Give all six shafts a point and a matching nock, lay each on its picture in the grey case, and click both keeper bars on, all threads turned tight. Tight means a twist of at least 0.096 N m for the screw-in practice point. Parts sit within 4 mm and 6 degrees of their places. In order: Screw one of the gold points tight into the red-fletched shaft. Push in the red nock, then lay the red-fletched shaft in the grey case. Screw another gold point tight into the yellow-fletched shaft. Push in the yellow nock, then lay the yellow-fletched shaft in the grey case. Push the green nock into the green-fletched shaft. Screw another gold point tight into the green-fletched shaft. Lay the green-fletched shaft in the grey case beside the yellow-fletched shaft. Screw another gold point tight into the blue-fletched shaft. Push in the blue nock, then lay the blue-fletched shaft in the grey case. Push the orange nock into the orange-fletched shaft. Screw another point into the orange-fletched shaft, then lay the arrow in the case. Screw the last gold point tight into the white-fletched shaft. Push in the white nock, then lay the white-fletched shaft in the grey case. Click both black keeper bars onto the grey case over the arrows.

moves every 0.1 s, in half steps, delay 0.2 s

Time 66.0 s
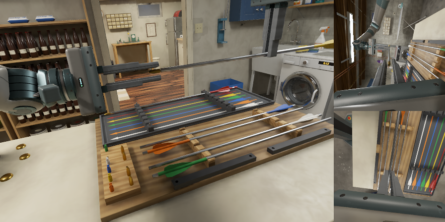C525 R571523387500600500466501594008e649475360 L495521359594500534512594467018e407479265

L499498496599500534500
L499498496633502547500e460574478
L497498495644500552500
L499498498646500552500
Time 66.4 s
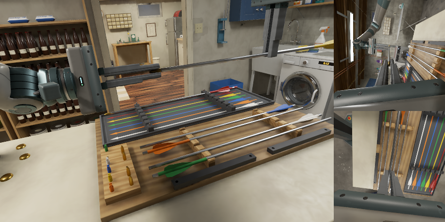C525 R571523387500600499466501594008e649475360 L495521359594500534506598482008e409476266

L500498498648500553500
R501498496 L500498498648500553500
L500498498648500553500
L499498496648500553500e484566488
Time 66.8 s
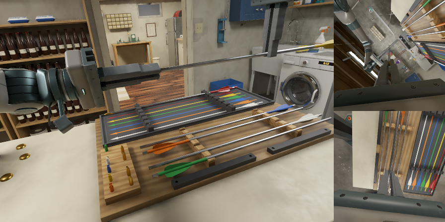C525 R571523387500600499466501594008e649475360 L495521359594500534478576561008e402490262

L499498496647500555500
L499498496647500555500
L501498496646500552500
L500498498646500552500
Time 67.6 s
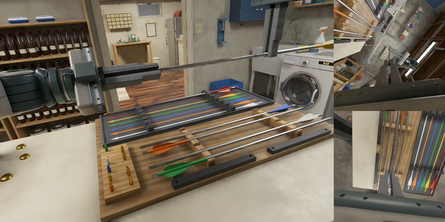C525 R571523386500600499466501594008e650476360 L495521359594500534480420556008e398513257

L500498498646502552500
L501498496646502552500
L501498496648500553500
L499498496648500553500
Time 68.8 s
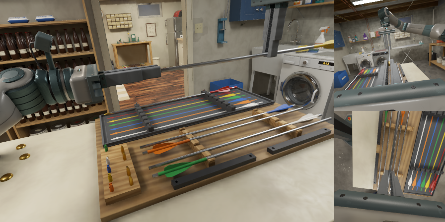C525 R571523386500600499466501594008e650475360 L495521359594500534534501406008e404543258

L499498498453500482510
L500498498405500466500
L499498498369500454500
L499498496358500449500
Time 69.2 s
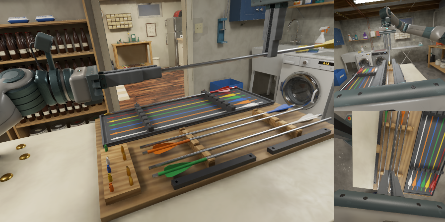C525 R571523386500600499466501594008e650475360 L495521359594500534534489407018e404543258

L499498496354500448500
L499498496354500448500e482426498
L499496498352498447500
L499498498352498447500
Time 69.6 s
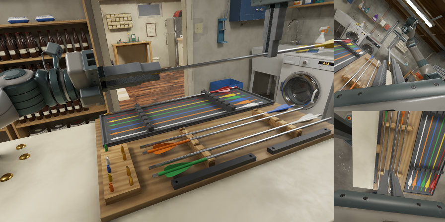C525 R571523386500600500466501594008e649475360 L495521359594500534519417447018e401534257

L499498498352500447500
L499498498354500448500
L499498498354500448500
Re495502503 L499498498354500450500e502422511
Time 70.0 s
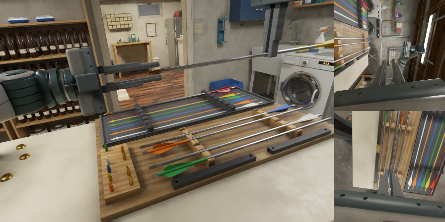C525 R571523386500600500466501594008e650475360 L495521359594500534489405528018e398521257

L499498496354500448500
L501498496354500448500
L501498496354500448500e511424513
L500498498354500448500
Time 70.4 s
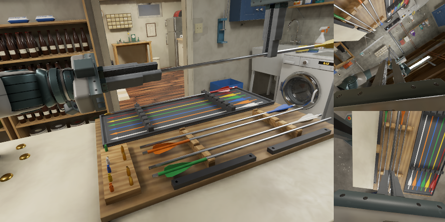C525 R571523386500600500466501594008e649475360 L495521359594500534468464588018e398509258

L499498498354500448500
L499498498352500447500
L499498498352500447500e527424523
L501498496354500448500
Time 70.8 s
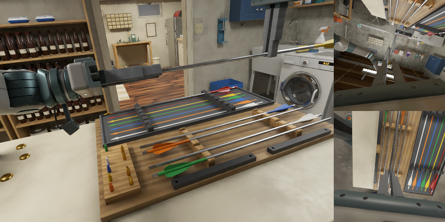C525 R571523386500600500466501594008e649475360 L495521359594500534470550581018e400497260

L500498498354500448500
L501498496356500448500
L499498498367500453500
L499498496379500456500e533450525
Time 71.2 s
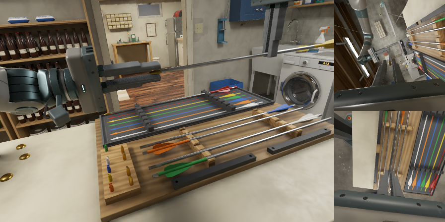C525 R571523386500600500466501594008e649475360 L495521359594500534495599513018e404485263

L499498498413500468500e537450526
L499498496491500496500
L500498498568500525482e496514501
L499498496619500544500e465560481
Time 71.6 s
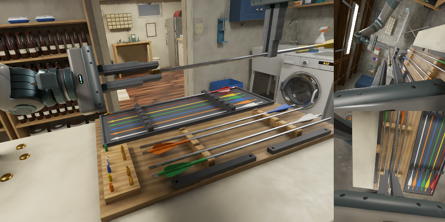C525 R571523386500600500466501594008e649475360 L495521359594500534517586453018e410476267

L499498496640500551500
L497498495646500552500
L499498498648500553500
L500498498648500553500
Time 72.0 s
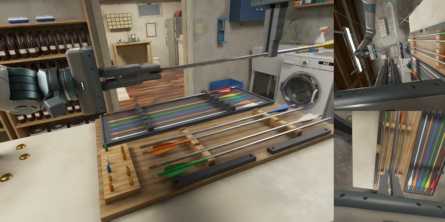C525 R571523386500600499466501594008e650475360 L495521359594500534495599513008e406481264

L500498498647500555500
L500498498647500555500
L499498498646500552500e487570493
L499498498646500552500
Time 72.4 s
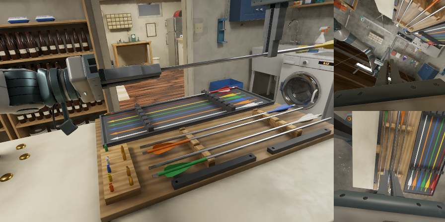C525 R571523386500600499466501594008e650476360 L495521359594500534470550581008e401494261

L499498498646500552500
L501498496648500553500
L501498496648500553500
L501498496648500553500
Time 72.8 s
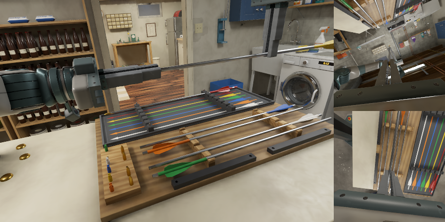C525 R571523386500600499466501594008e650475360 L495521359594500534468464588008e399506259

L499498498648500553500e504570499
L499498498646500552500
L500498498646500552500
L501498496646500552500
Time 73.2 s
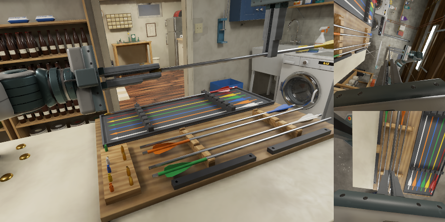C525 R571523386500600499466501594008e650475360 L495521359594500534490404528008e398518257

L501498496648500553500
L501498496648500553500
L500498498648502553500e524572510
L500498498646502552500
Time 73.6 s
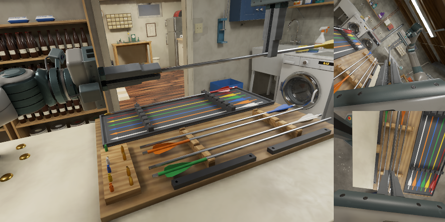C525 R571523386500600499466501594008e650475360 L495521359594500534520417447008e400530257

L499498498632500549500
L500500498591500533500
hold
L499498498517500506500
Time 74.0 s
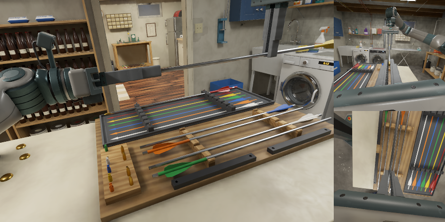C525 R571523386500600499466501594008e650475360 L495521359594500534534488407008e404541258

hold
hold
L501498496452500484510
L501498496405500466500e482452498
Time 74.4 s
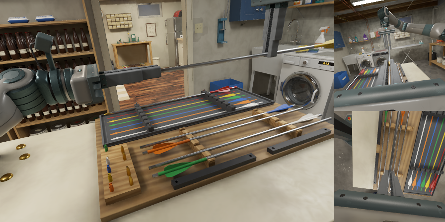C525 R571523386500600499466501594008e650475360 L495521359594500534534502406008e405545258

L499498496369500454500
L499498496358500449500
L499498498354498448500
L499498498354498448500e482428498
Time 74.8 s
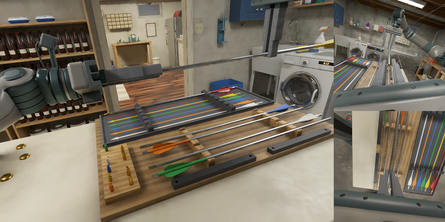C525 R571523386500600500466501594008e649475360 L495521359594500534529450419018e403539258

L499498498352498447500
L499498496352500447500
L499498496352500447500
L499498498354500448500e495424505
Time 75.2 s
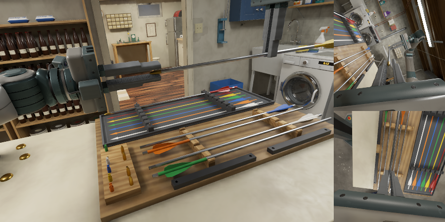C525 R571523386500600500466501594008e649475360 L495521359594500534505401486018e399527257

L499498498354500448500
L499498498354500448500
L499498498354500448500
L499498498354500450500
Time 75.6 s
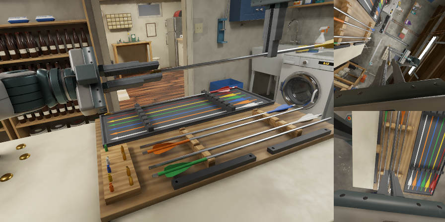C525 R571523386500600500466501594008e649475360 L495521359594500534477427564018e398515258

L499498496354500450500
L499498496354500448500e516422518
L501498496352500447500
L500498498352500447500
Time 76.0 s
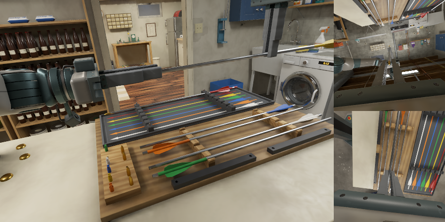C525 R571523386500600500466501594008e649475360 L495521359594500534466508594018e399503259

L499498498354500448500
L499498498354500448500
L499498498354500448500
L500498498356500448500e535434525
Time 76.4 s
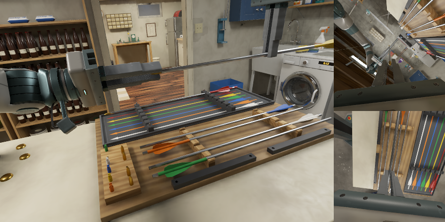C525 R571523386500600500466501594008e649475360 L495521359594500534481583552018e402491262

L501498496367500453500
L501498496379500458500
L499498496413500468500e535452525
L499498498491500496500
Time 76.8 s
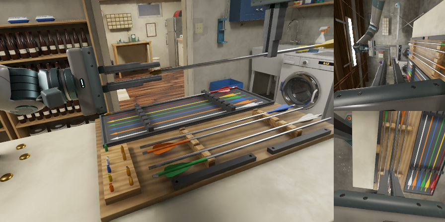C525 R571523386500600500466501594008e649475360 L495521359594500534509597475018e407480265

L499498498568500525482e494514499
L499500496619500544500e465560481
L499498496640500551500
L497498495646500552500
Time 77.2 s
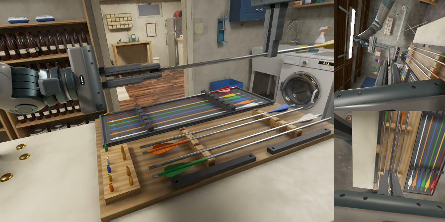C525 R571524386500600499466501594008e649475360 L495521359594500534509596473008e410476267

L499498498648500553500
L500498498648500553500
L500498498648500553500
L499498498648500553500
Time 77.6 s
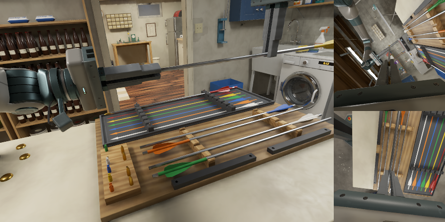C525 R571523386500600499466501594008e650475360 L495521359594500534481583553007e403488262

L499498498646500552500
L499498498646500552500e490568491
L499498496646500552500
L501498496648500553500
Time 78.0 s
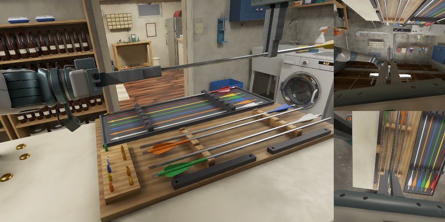C525 R571523386500600499466501594008e650475360 L495521359594500534466508594007e400501260

L501498496648500553500
L499498498648500553500
L499498498648500553500
L499498498648500553500e508570502
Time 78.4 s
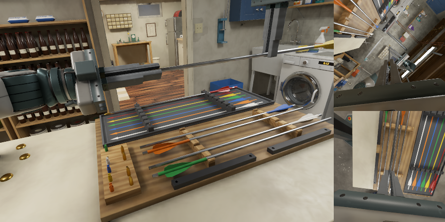C525 R571523386500600499466501594008e650475360 L495521359594500534477427564007e398512258

L499498496646500552500
L501498496646500552500
L501498496646500552500
L500498498648502553500
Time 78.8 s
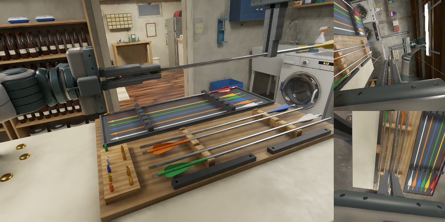C525 R571523386500600499466501594008e650476360 L495521359594501534506401486007e399524257

L499498498648502553500e524572510
L499498498648502553500
L499498498633500547500
L499498496591500533500
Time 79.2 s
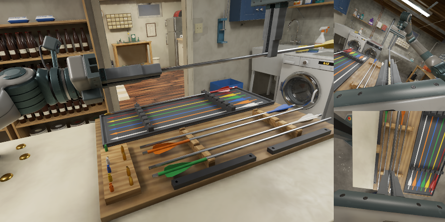C525 R571523386500600499466501594008e650476360 L495521359594500534530450418007e402536258

hold
L499498496
hold
hold
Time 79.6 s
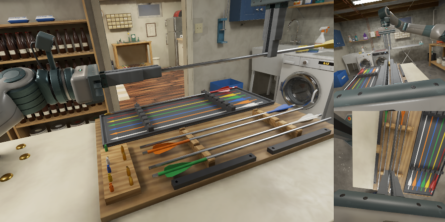C525 R571523386500600499466501594008e650475360 L495521359594500534534501406007e405544258

hold
hold
hold
hold
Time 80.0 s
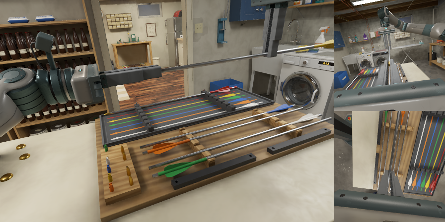C525 R571523386500600499466501594008e650475360 L495521359594500534534501406007e405545258

hold
L499496496455500483511
L499496496407500467500
L499496496371500454500e476434496
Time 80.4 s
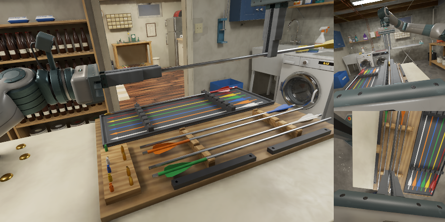C525 R571523386500600499466501594008e650475360 L495521359594500534534500406007e405544258

L499498496358500449500
L499500498354500448500
L497500497352500447500
L497498497352500447500e487426503
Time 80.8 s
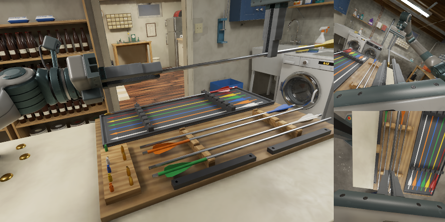C525 R571523386500600500466501594008e649475360 L495521359594500534525432431018e402536258

L499498498352498447500
L499498498354498448500
L499498498354498448500
L499498496354500448500
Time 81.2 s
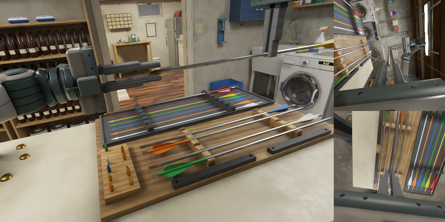C525 R571523386500600500466501594008e649475360 L495521359594500534497400508018e399524257

Re495500503 L499498496354500448500e503422511
L501498496352500447500
L500498498352500447500
L499498498354500448500
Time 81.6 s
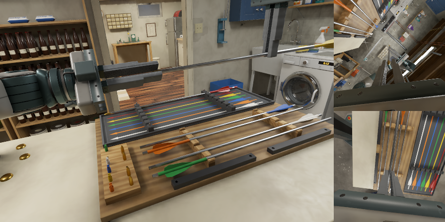C525 R571523386500600500466501594008e649475360 L495521359594500534471444578018e398513258

L499498498354500448500
L499498498354500448500
L501498496354500448500e523426522
L499498496354500448500
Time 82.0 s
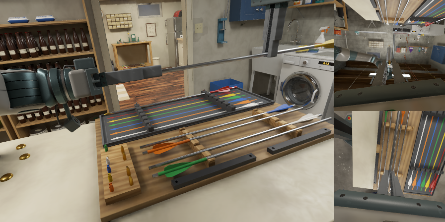C525 R571523386500600500466501594008e649475360 L495521359594500534467530590018e399500259

L501498496354500448500
L499498498354500448500
L499498498356500448500e535436527
L499498498368500451500
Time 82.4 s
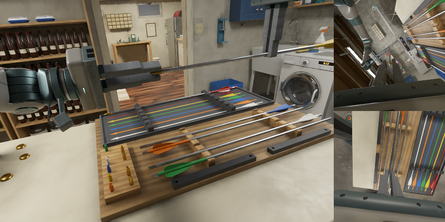C525 R571523386500600500466501594008e649475360 L495521359594500534487593534018e403488262

L500498498381500456500
L500498498411500468500e538450528
L501498496485500494500
L499498496562500523482e500506502
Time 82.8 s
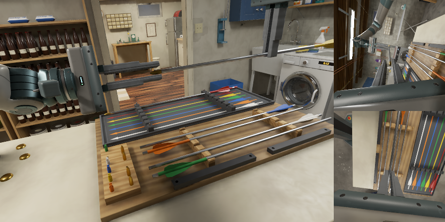C525 R571523386500600500466501594008e649475360 L495521359594500534514591461018e408478265

L499498496616500541500e469556484
L497498495638500550500
L497498497646500552500
L499498498648500553500
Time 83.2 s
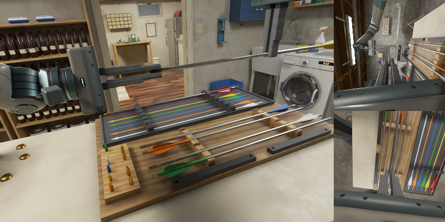C525 R571523386500600499466501594008e649475360 L496521359594500534503599490007e409478266

L500498498648500553500
L500498498648500553500
L499496496648500553500
L499498496648500553500
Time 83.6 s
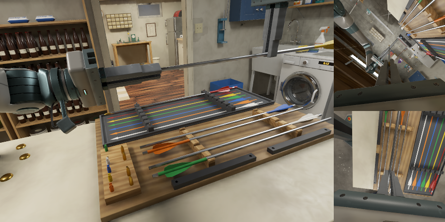C525 R571523386500600499466501594008e650476360 L495521359594500534476570567007e402490262

L499498496648500553500
L499498498648500553500
Re493498504 L499498498646500552500e495568495
L499498498646500552500
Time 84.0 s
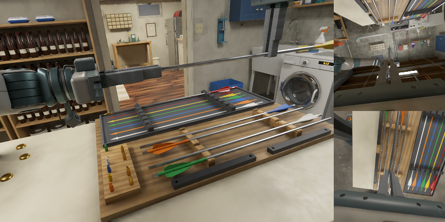C525 R571523386500600499466501594008e650476360 L495521359594500534466487593007e399503259

L499498496646500552500
L499498496648500553500
L499498496648500553500
L499498498648500553500
